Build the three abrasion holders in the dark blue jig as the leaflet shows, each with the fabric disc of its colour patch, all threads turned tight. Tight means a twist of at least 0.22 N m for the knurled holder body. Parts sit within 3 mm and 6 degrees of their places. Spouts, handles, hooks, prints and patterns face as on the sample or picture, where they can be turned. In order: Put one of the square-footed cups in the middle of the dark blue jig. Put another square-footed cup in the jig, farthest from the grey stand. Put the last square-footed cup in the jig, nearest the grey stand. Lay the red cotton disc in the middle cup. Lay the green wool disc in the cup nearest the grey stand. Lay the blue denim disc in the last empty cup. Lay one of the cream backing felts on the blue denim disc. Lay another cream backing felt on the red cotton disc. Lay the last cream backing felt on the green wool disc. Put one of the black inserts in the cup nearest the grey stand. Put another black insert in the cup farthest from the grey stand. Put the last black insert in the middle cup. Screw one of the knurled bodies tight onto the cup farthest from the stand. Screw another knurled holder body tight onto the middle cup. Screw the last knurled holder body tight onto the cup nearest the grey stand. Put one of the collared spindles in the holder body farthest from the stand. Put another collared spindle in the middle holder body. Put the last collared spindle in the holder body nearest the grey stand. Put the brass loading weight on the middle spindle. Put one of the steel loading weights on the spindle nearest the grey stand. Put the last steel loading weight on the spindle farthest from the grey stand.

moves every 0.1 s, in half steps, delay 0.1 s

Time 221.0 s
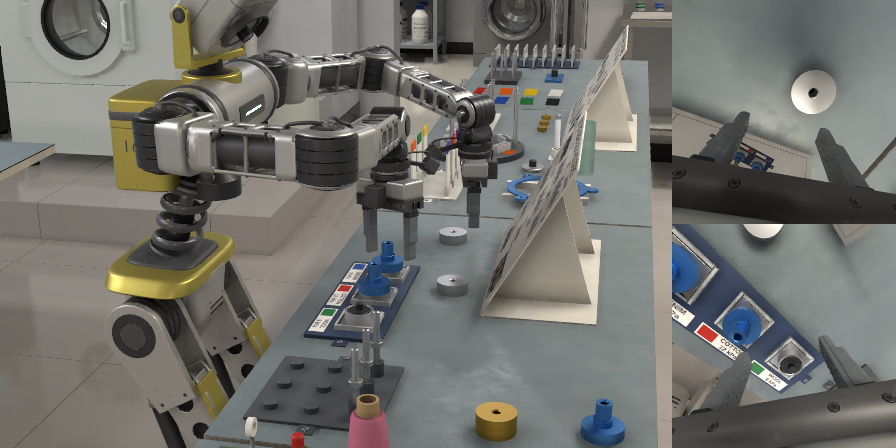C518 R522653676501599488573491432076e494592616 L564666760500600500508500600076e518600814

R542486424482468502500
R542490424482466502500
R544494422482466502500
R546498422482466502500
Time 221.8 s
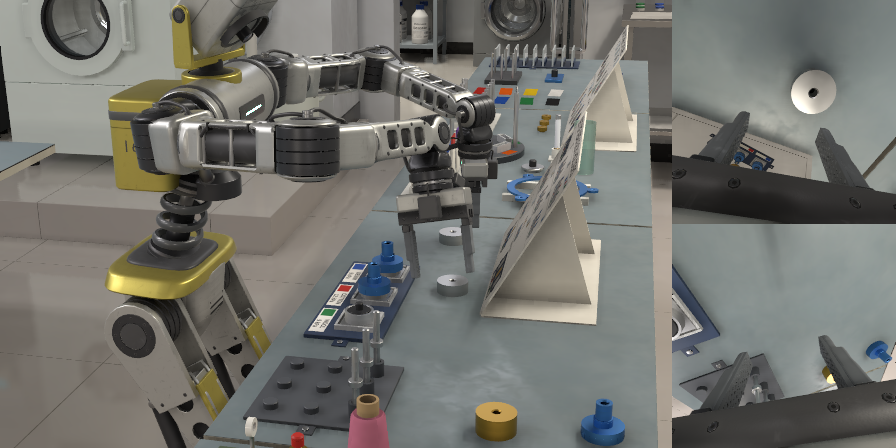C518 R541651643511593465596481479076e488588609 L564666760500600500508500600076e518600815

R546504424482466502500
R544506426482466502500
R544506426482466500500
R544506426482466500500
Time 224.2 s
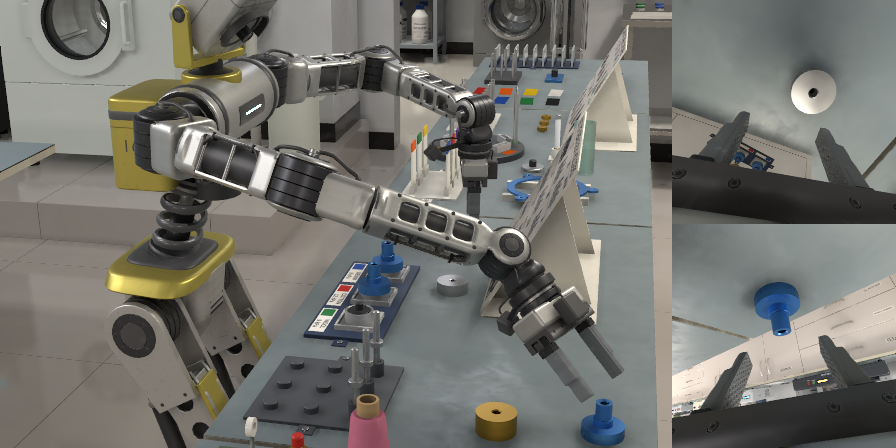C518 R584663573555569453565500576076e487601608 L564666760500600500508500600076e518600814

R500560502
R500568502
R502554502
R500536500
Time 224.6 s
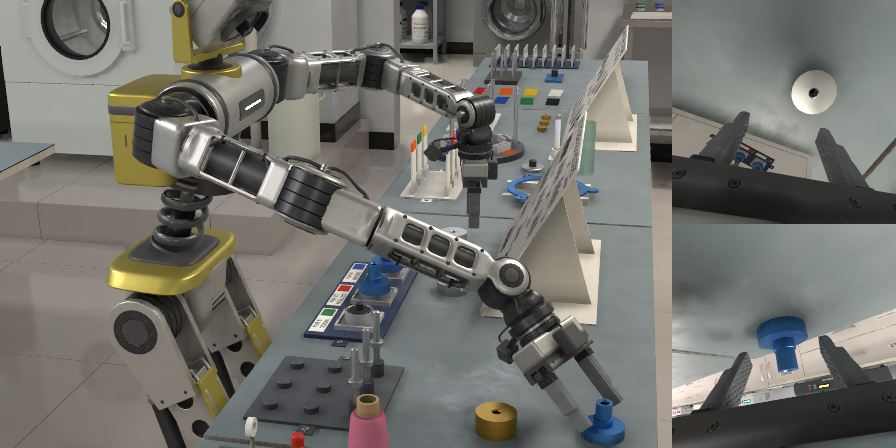C518 R584676573555569453565500576076e489609613 L564666760500600500508500600076e518599814

R500516500
hold
R500500500
hold
R500500500500500500475
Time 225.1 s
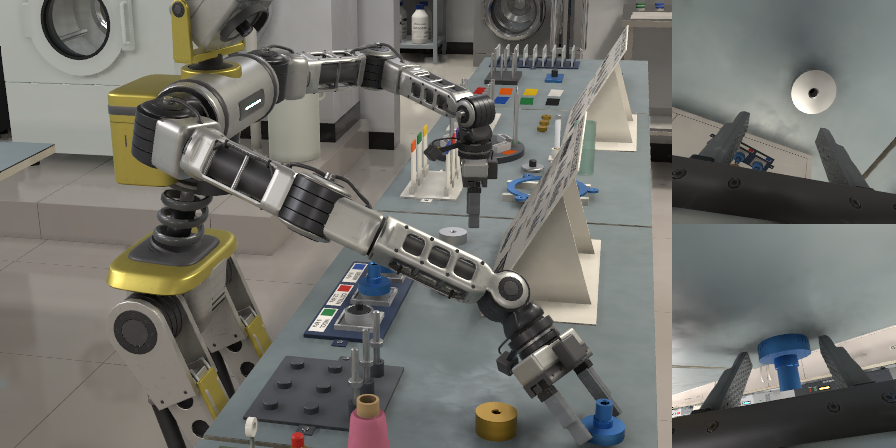C518 R584678574555569453565500576076e490611615 L564666760500600500508500600076e518599814

hold
R500500500
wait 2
R500500500500500500493
R500498500
R500482500500498500504
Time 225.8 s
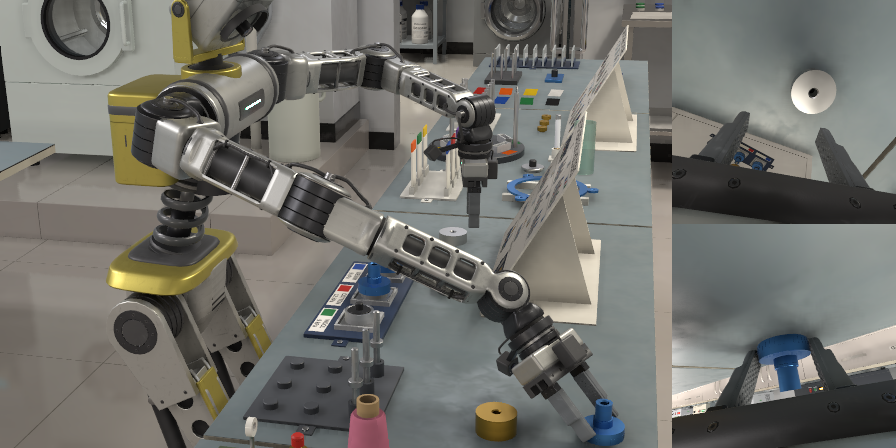C518 R584678574555569453565500576056e490611615 L564666760500600500508500600076e518599814

R501462506500494500500
R497438525500486500500
R489424547500478500500
R478426572500472500500
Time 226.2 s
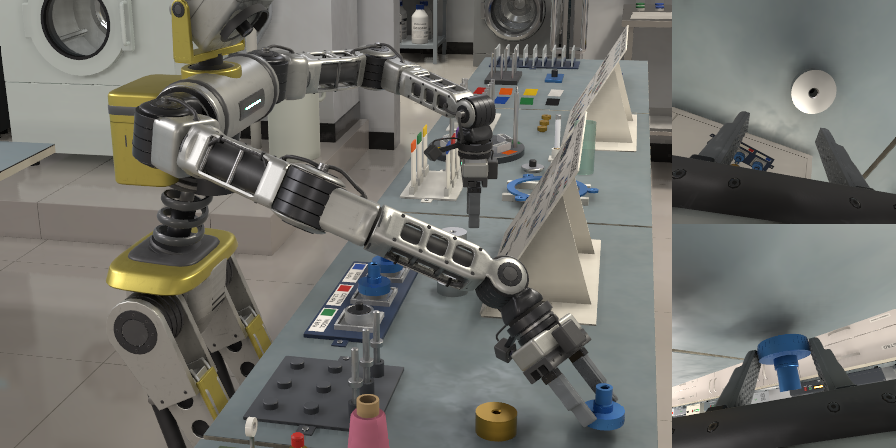C518 R583666579559569459557500582056e484600606 L564666760500600500508500600076e518599814

R469442592500468500500
R459458602500466500500
R451468602500462502500
R442476599500460502500
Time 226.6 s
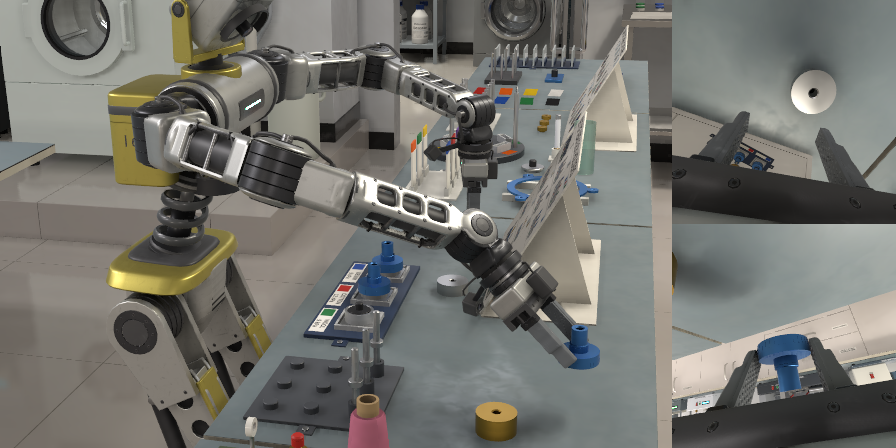C518 R576657596566569472539500592056e473591596 L564666760500600500508500600076e518599814

R434480597500460500500
R427484594500460500500
R424486591500460500500
R420488587500460502500
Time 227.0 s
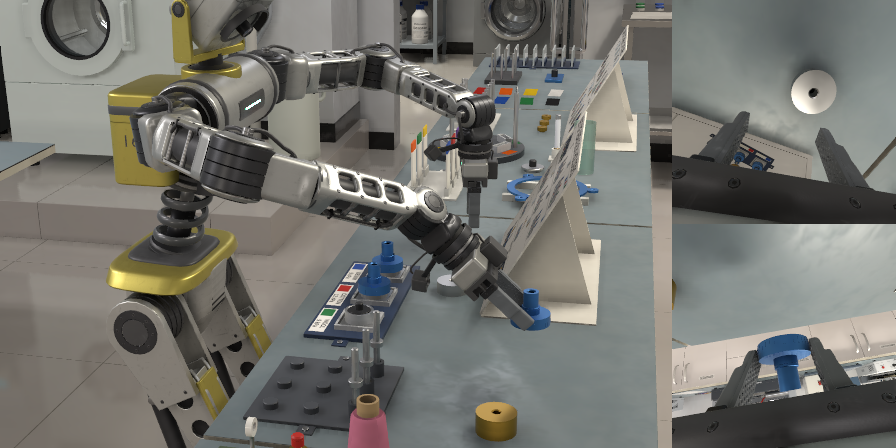C518 R562653616572569492511501599056e461588589 L564666760500600500508500600076e518599814

R417492586500460502500
R415494584500460500500e448492484
R412498583502460500500e451494487
R410502581502458502500e451506487
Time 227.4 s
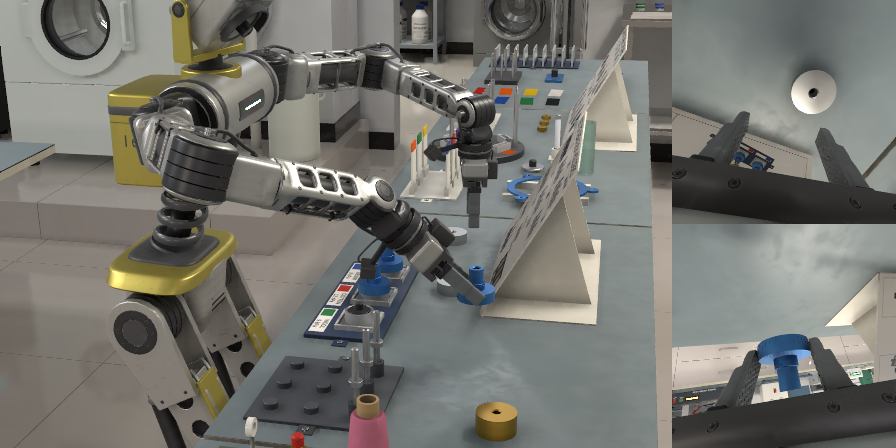C518 R544651634571569513482501598056e450587586 L564666760500600500508500600076e518600814

R408504580500458502500e451514487
R407510578500460500500
R407516576500462500500
R411526573500464500500
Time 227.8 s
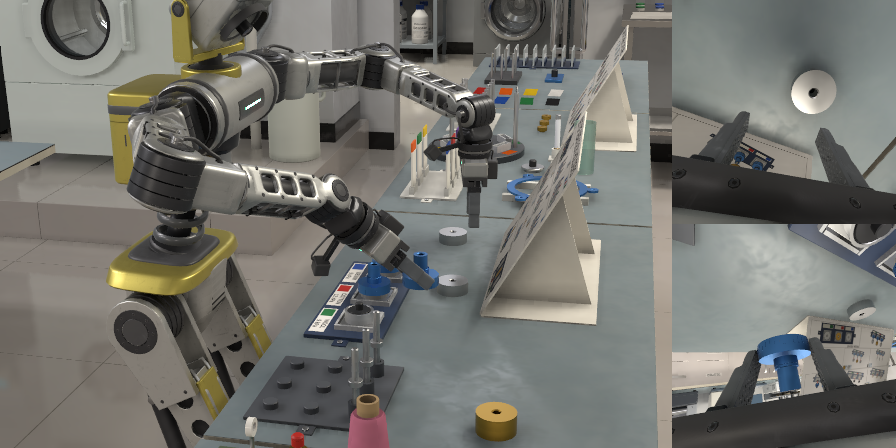C518 R522652653563570535451500587056e441590584 L564666760500600500508500600076e518599814

R414538568500468500500
R429552555500472500500
R449560539500478502500e500540502
R472552522500486502500e503540504
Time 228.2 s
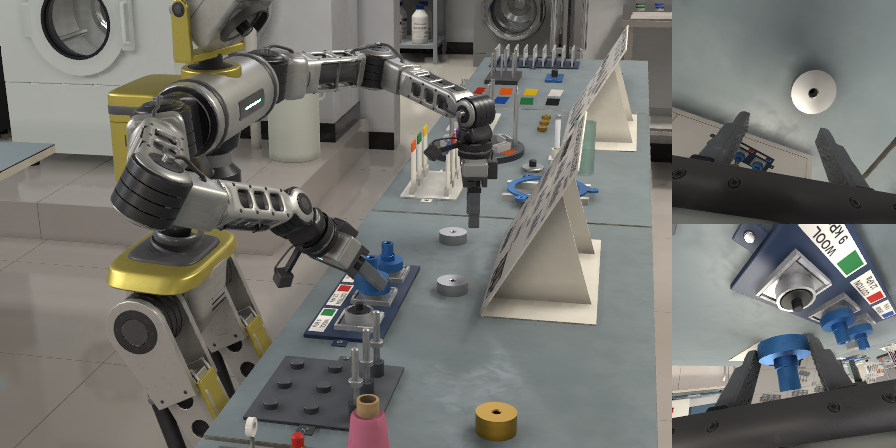C518 R507661664555570546435501576056e439597584 L564666760500600500508500600076e518599814

R489538508500492500500
R498520502
hold
hold
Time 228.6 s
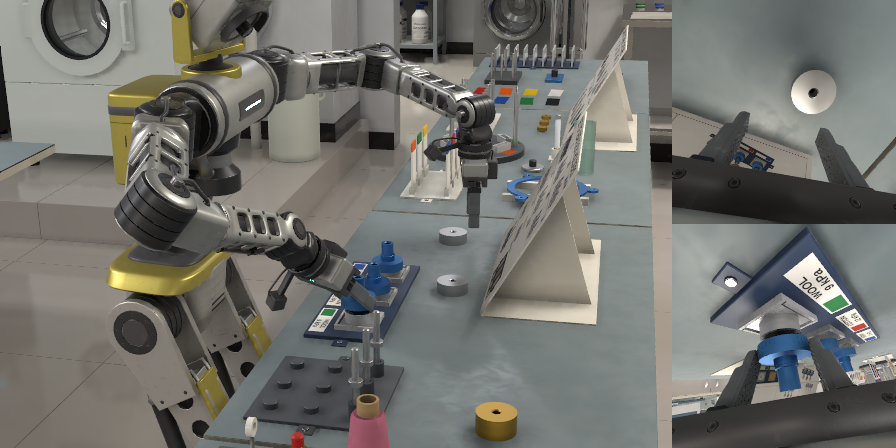C518 R505668666552570549431500573056e439600584 L564666760500600500508500600076e518599814

hold
R502506500
R504514501
R502516502
R500514500
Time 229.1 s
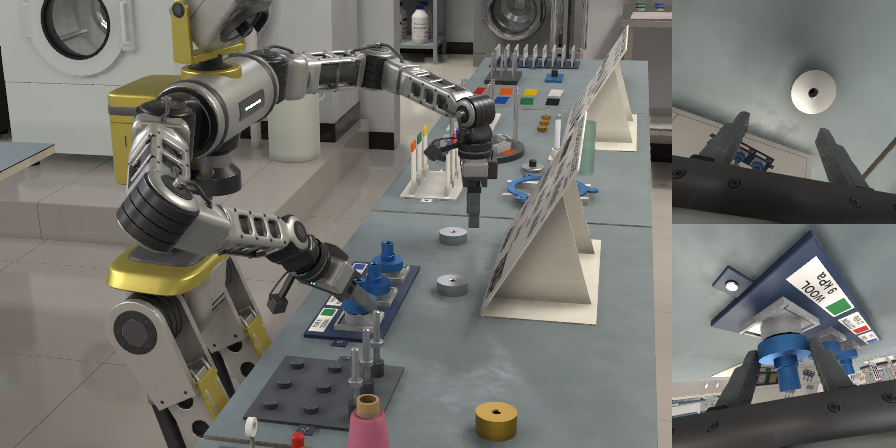C518 R505670666552570549431500572056e441602584 L564666760500600500508500600076e518599814

R500510498
hold
hold
R502504500498500500520
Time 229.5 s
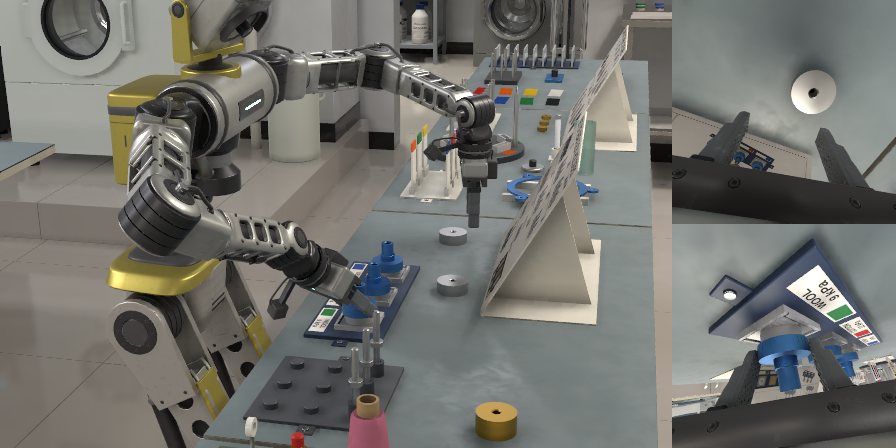C518 R505671666552569550431500573056e440602584 L564666760500600500508500600076e518599814

hold
hold
hold
R500500500496500503500
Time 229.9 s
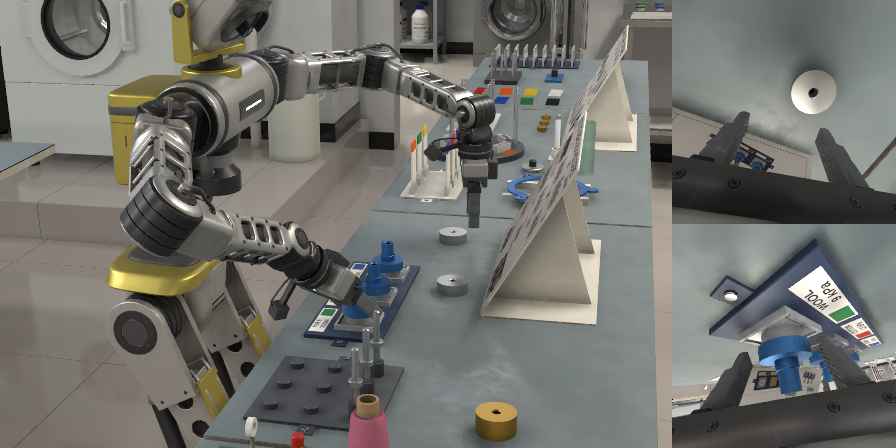C518 R506671666552570549431500573076e441602584 L564666760500600500508500600076e518599814

R500502498492500510500
R500502500485500517500
R500502500480500522500
R500504502476500523500
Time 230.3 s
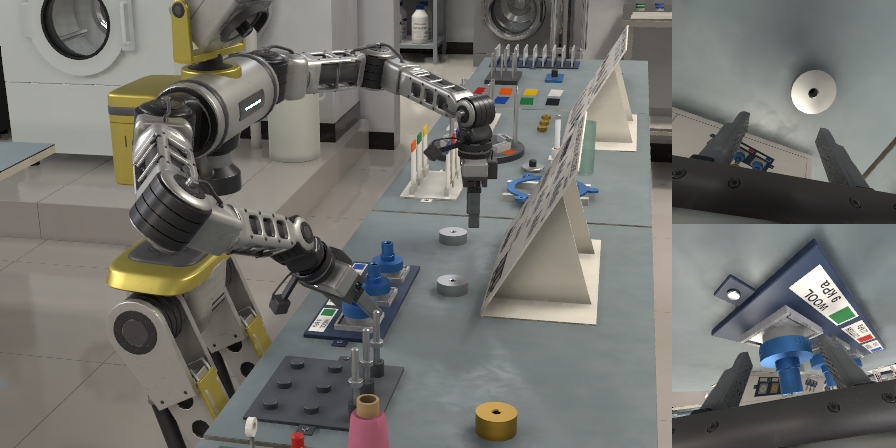C518 R505672666546578544431500573076e449599585 L564666760500600500508500600076e518599814

R502504502476500525500
R502502502476500525500e570478523
R502502502476500525500
R502502502476502525500
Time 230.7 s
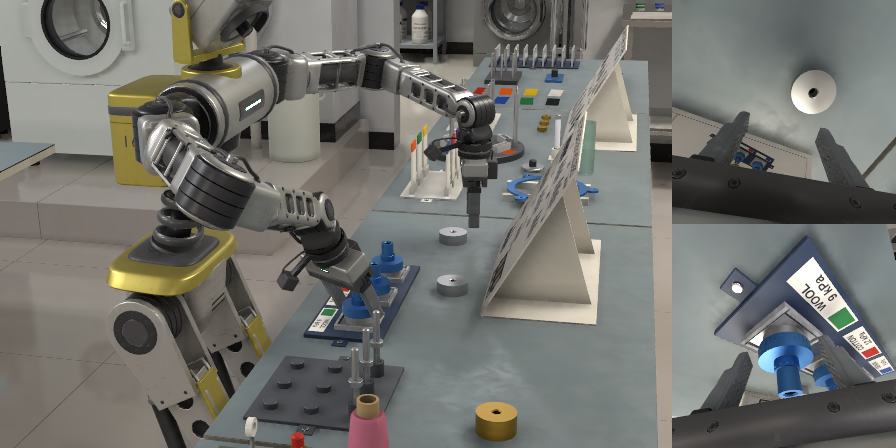C518 R506672666530591529431500572076e464594590 L564666760500600500508500600076e518599814

R502500502475500527500
R500500500475500527500
R498500498476500525500
R498500498480500522500
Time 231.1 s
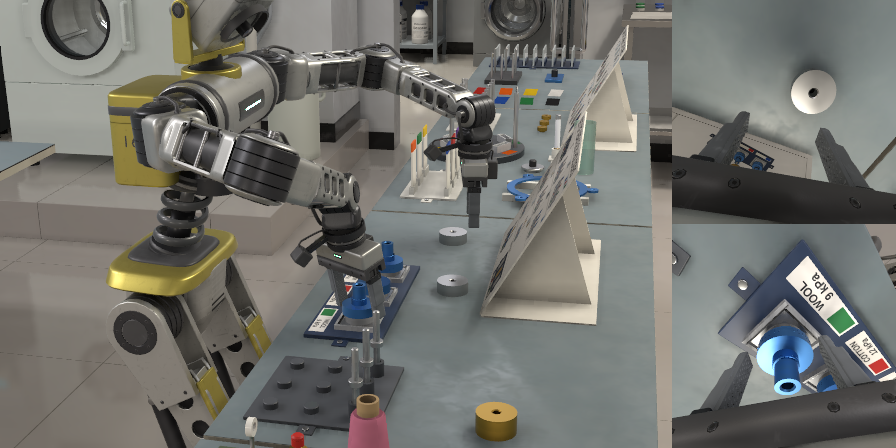C518 R506673666512599511431500573076e477589599 L564666760500600500508500600076e518599814

R498500498484500520500
R498498498488500513500
hold
R500500500498500500500
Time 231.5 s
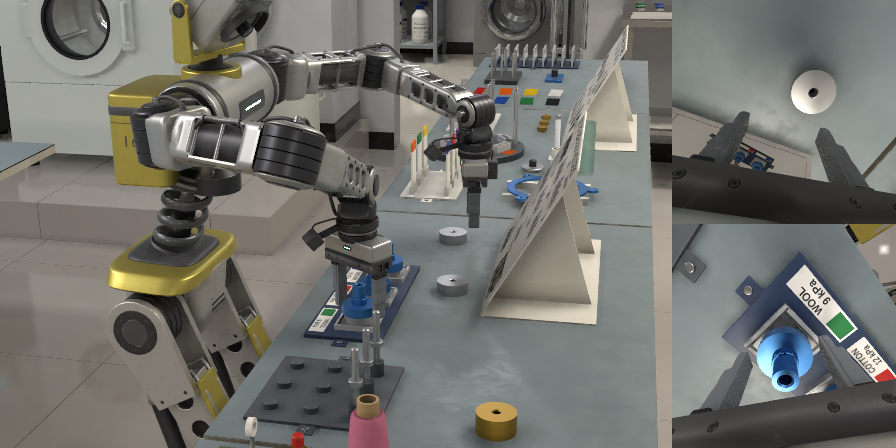C518 R505672666500600500431500573076e483588604 L564666760500600500508500600076e518599814

hold
hold
R500500500500500500475
hold
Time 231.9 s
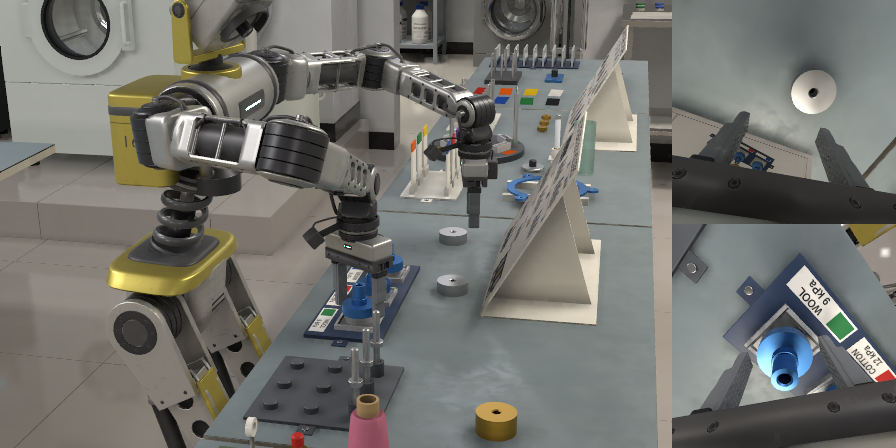C518 R506673666500600500431500573076e483588604 L564666760500600500508500600076e518599814

hold
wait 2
R502500500500500500493
R502500500500524500500
R502500500500566500500
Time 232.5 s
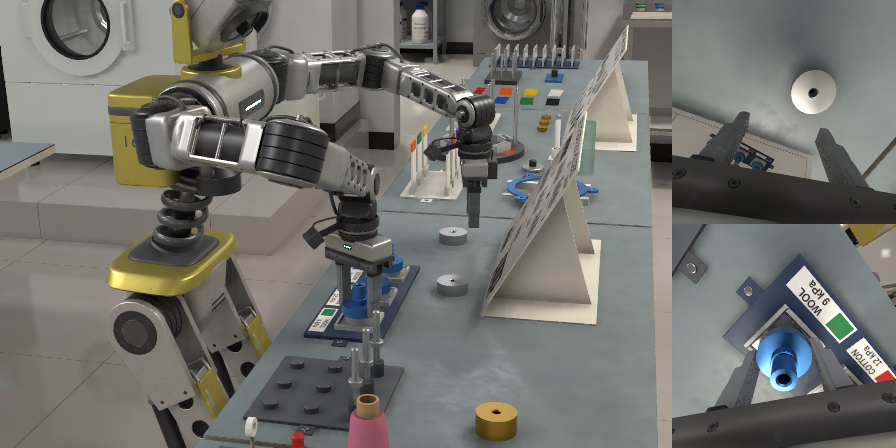C518 R505673666500600500433500574056e483588604 L564666760500600500508500600076e518599814

R502502500500596500500
R502502500500604498500
R502502500500606498500e497508496
R502500500500608500500
